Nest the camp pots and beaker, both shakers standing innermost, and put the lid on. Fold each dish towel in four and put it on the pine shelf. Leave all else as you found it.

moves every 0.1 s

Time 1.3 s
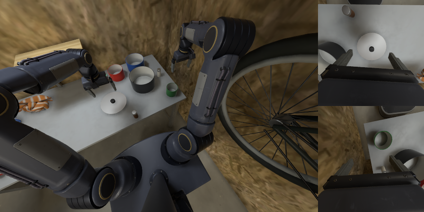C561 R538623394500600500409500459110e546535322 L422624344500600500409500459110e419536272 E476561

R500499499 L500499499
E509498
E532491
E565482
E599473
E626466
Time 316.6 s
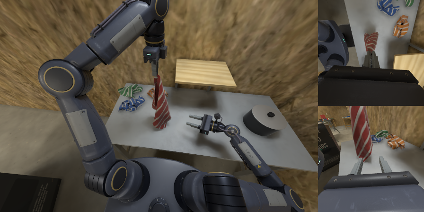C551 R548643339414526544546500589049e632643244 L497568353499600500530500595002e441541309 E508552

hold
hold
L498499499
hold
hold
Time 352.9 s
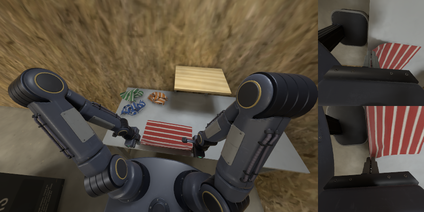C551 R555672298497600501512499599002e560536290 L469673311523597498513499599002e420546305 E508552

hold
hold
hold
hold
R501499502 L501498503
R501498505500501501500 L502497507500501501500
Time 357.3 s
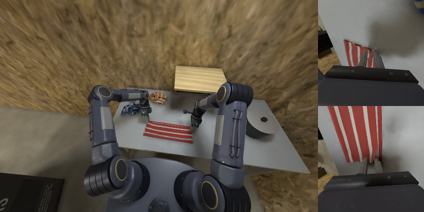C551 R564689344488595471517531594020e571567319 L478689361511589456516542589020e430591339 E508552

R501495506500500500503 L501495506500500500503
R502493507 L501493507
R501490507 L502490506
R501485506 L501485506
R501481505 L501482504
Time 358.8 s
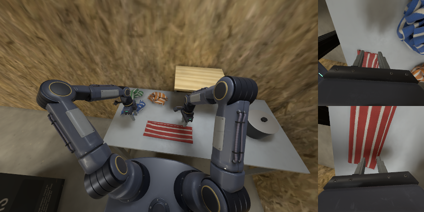C551 R547674348496598482479516596033e561554311 L454667356518597482514516598040e408564314 E508552

R472494498507483500500 L464484484511499498500
R472494499507483501505 L467485486510499498500
R472495498506484501500 L477489489507499498500
R472495498506484500500 L485493493504499499500
R472495498506484500500 L494496496
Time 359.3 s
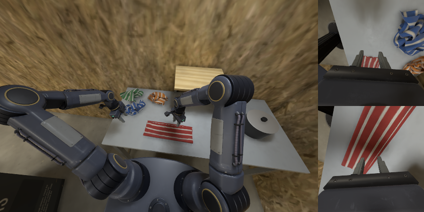C551 R533671348499600492454507589038e553550308 L440660351522597496513501599044e402554296 E508552

R471497499506483500500
R469499499504483500500
R466502499502483500503
R465503500500483499500
R463504500500483499500
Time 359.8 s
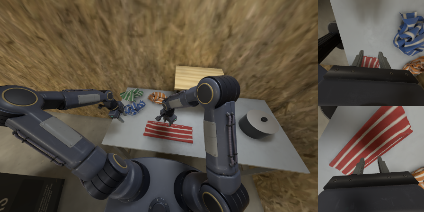C551 R515671347501600499428502569041e544552308 L439660350522598497512500599044e402554295 E508552

R463505499499484499500
R463506499499483499500
R464506500499483499500
R464505500500483499500
R464505500500483499500
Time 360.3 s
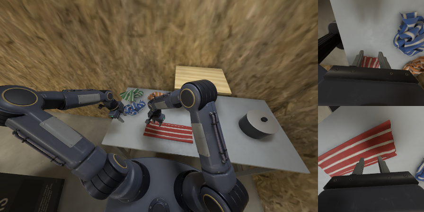C551 R498674348504600498412504548041e532558311 L439660350522598497512500599044e403554295 E508552

R463505500499483499500
R465505500499484499500
R469504500500486499500
R477503500500490500500
R485502499500493500500
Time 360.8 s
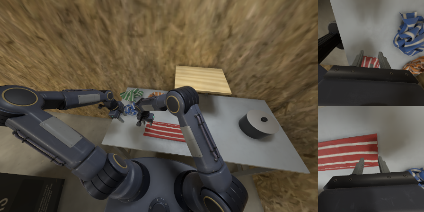C551 R480677348507600498402507520041e522566312 L439660350522598497512500599044e403554295 E508552

hold
R499500499
hold
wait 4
R502498499
hold
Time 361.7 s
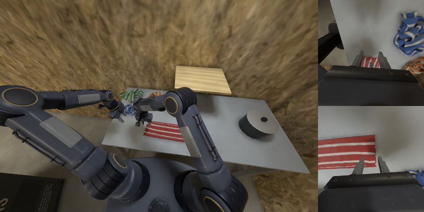C551 R478677348507600499402507517041e521567312 L439660350522598497512500599044e403554295 E508552

hold
R501500499
hold
R501501499
R501502499
R501504499
R500505499e501506504
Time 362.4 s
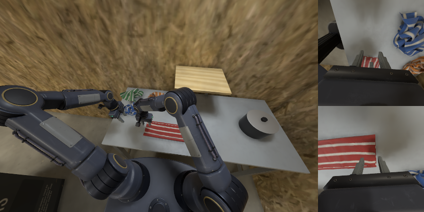C551 R478678348507600499402507517041e521568312 L439660350522598497512500599044e403554295 E508552

R500505499
R501505499
R501505499
R501506499
R500506499
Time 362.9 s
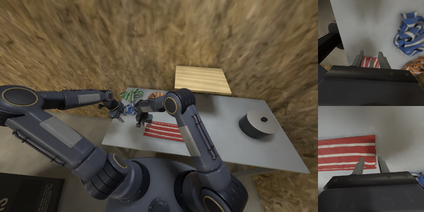C551 R478681348507600499402507517041e521570314 L439660350522598497512500599044e403553295 E508552

R500505499
R500504500
R500505500
R501506499
R501506499
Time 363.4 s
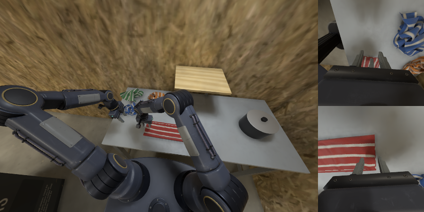C551 R478684348507600499402507517041e520572314 L439660350522598497512500599044e403553295 E508552

R501505499
R500505499
R500505499
R501505499
R501505499
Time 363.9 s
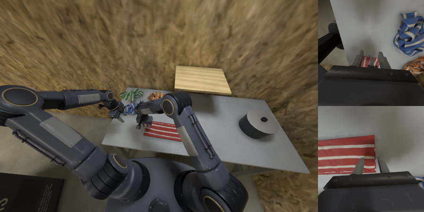C551 R478688348507600499402507517041e519574315 L439660350522598497512500599044e403553295 E508552

R501505499
R500505499
R500505499
R501506499
R501505499
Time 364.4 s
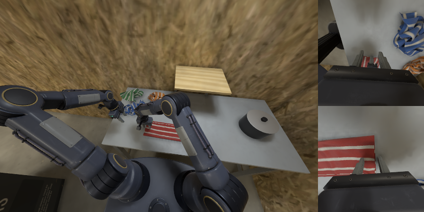C551 R478691348507600499402507517041e518576316 L439660350522598497512500599044e403553295 E508552

R501505499
R501504499
R501503499
R501499499
hold
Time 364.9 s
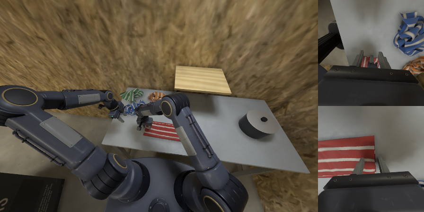C551 R478692348506600499402506517041e518577316 L439660350522598497512500599044e403554296 E508552

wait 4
R501500499
R501501499
R501501499500500500493
hold
hold
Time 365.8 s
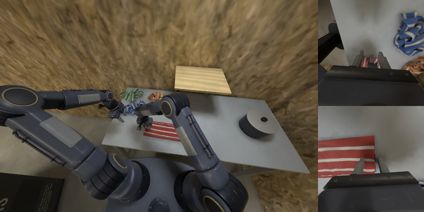C551 R478692348506600499402507517034e518577316 L439660350522598497512500599044e403553296 E508552

hold
R502501499
hold
R502502499500500499491
hold
R502501499
R502501499500500500500
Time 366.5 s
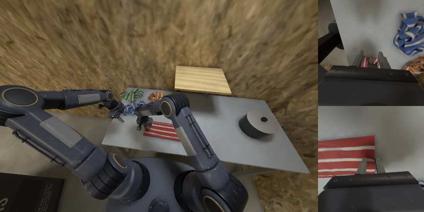C551 R478692348507600499402507517025e518577316 L439660350522598497512500599044e403554296 E508552

R502502499500500500490
R502502499500500500490
R502501499500500499492
hold
R501502499500500500500
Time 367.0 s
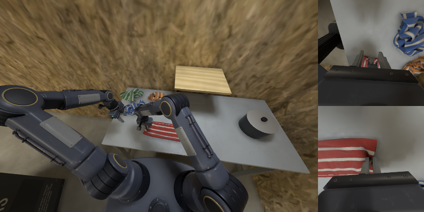C551 R478692348507600499402507517010e518577316 L439660350522598497512500599044e403554296 E508552

hold
R501502498500500500495
R501502498500500500495
R501502499
hold
R501501499
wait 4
R501502498
hold
hold
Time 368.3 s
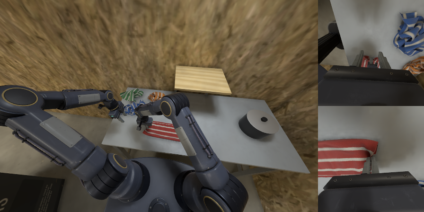C551 R478692348507600499402507517003e518577316 L439660350522598497512500599044e403553296 E508552

R501501499
hold
hold
hold
R501502499
hold
hold
R501501498
hold
hold
R501502499
hold
hold
R501501499
hold
hold
hold
hold
R501502499
hold
hold
hold
R501501499
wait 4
R501502498
hold
hold
R501501499
hold
hold
hold
R501502499
hold
hold
hold
R501501498
hold
hold
hold
R502500499
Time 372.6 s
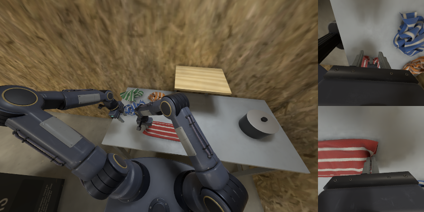C551 R478692348507600499402507517003e518577316 L439660350522598497512500599044e403554296 E508552

R503497498500500501500
R505492498500500502500
R506488498500500503500
R506486498500500503500
R506485498501500503500
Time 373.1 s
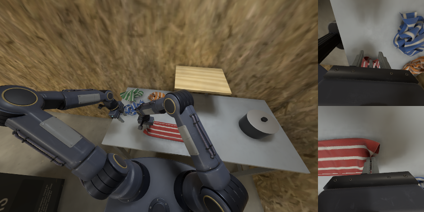C551 R480688348504600499402504517003e521573315 L439660350522598497512500599044e403553295 E508552

R506485498
R507486498500500502500
R506489498500501502500
R504493499
R501496498500500501500
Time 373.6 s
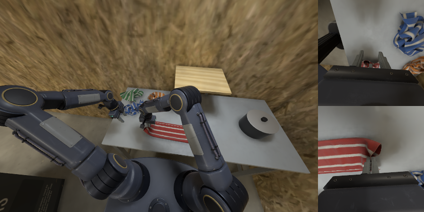C551 R482682347500600500402500518003e526567314 L439660350522598497512500599044e403553295 E508552

hold
hold
hold
R504497499
R508494498
R515487497501500502500
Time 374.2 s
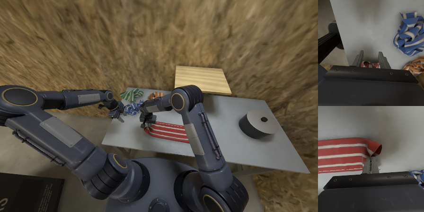C551 R483681347500600500402500517003e527566314 L439660350522598497512500599044e403553295 E508552

R521482495501500503500
R527478495501500503500
R529476494501500503500
R530477495501500503500
R531478494501500504500
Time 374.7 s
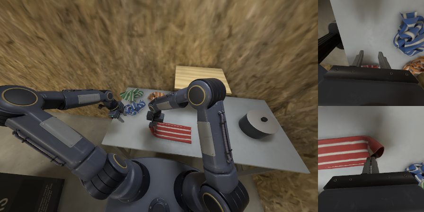C551 R496670345494600502402494517003e541554310 L439660350522598497512500599044e403554295 E508552

R532482493500500505500
R534485493501500506500
R536487493501500507500
R536489493501500508500
R535491493501500508500
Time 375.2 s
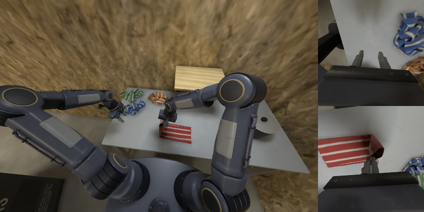C551 R513663342483598503403483517003e561547304 L439660350522598497512500599044e402554295 E508552

R536493493502500508500
R536498493502500509500
R537504492502500510500
R536509492502500511500
R536511493502500512500
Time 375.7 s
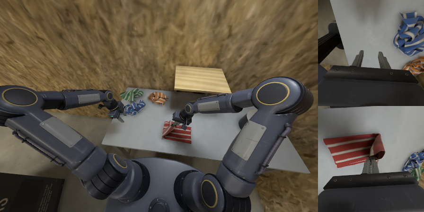C551 R531663339467594506407467516003e584548298 L439660350522598497512500599044e402554296 E508552

R536512493502500511500
R534513493501500511500
R530515493501500510500e549530486
R527517495502500509500
R525519495502500508500
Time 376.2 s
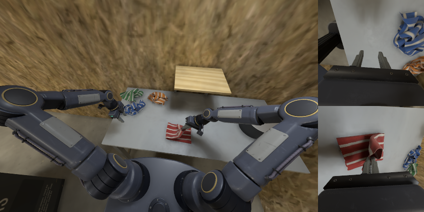C551 R547670337451587509415450515003e609561291 L439660350522598497512500599044e402554296 E508552

R523519495502500508500
R520518496501500508500
R520518496501501507500
R517517496501500506500
R513514496501500504500
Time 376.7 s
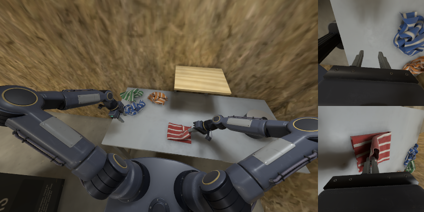C551 R557680335440579511422439514003e624577285 L439660350522598497512500599044e402554296 E508552

R510512497501500503500
R508510498
R508510498500500501500
R507509498500500501500
R505506498
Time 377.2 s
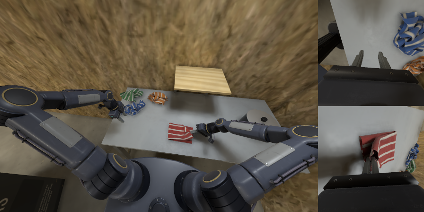C551 R562686334437577511424436513003e628584282 L439660350522598497512500599044e402554296 E508552

R503503499
hold
hold
R500500499
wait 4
R499499499
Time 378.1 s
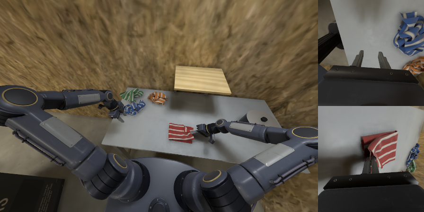C551 R563687334437577511424436513003e629585282 L439660350522598497512500599044e402554296 E508552

hold
hold
R500500499500500501500
hold
hold
